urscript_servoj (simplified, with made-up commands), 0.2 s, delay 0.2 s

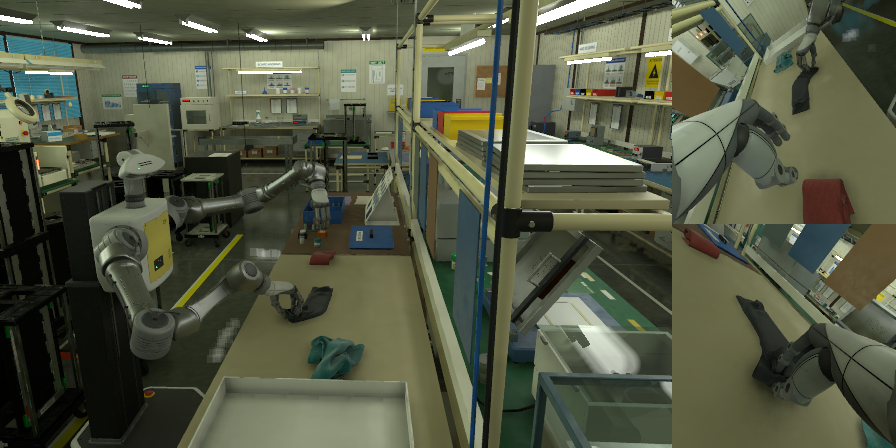R joints 42 60 -53 130 32 -57 51, 606 -147 821, 22 13 -97, 82 51 25, 16, tips 16 33 134, 25 65 136, 6 66 135, -11 64 131. L joints 62 64 -26 88 105 -91 -34, 668 338 991, 0 0 -100, -31 95 0, 43, tips 14 -21 134, 25 -81 136, 7 -81 135, -11 -81 132. Torso joints 573. Base. Camera 840 -1691 1560, -5 96 -27, 100 4 -1
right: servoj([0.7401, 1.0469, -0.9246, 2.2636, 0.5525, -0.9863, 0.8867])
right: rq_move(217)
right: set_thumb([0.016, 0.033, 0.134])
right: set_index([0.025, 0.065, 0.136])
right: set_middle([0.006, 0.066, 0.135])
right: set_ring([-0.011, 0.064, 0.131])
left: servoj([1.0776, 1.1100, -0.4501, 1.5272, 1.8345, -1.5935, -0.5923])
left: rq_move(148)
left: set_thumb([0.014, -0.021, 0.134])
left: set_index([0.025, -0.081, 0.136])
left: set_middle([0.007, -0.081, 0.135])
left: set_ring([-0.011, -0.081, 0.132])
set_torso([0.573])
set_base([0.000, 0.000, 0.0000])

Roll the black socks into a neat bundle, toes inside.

right: servoj([0.6478, 1.0185, -0.8904, 2.2519, 0.4048, -0.9033, 0.9000])
right: rq_move(255)
right: set_thumb([0.017, 0.041, 0.135])
right: set_index([0.025, 0.055, 0.135])
right: set_middle([0.006, 0.058, 0.135])
right: set_ring([-0.011, 0.056, 0.131])
left: servoj([1.0795, 1.1084, -0.4512, 1.5238, 1.8339, -1.5946, -0.5933])
left: rq_move(147)
left: set_thumb([0.013, -0.021, 0.134])
set_base([0.000, 0.000, -0.0002])
